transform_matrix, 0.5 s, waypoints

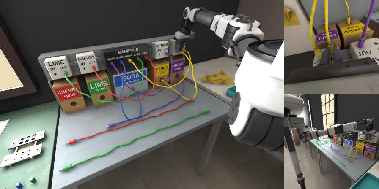R 898 -352 265, 32 -1 -95, 2 100 0, 14. Base. Camera 184 253 499, 77 -34 -54, -43 -90 -5
matrix: -0.948 0.017 0.317 0.898 0.016 1.000 -0.007 -0.352 -0.317 -0.001 -0.949 0.265; gripper: 0.014
base: 0.000 0.000 0.000

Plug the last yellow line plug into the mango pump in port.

matrix: -0.961 0.020 0.274 0.917 0.019 1.000 -0.004 -0.352 -0.274 0.001 -0.962 0.267; gripper: 0.000
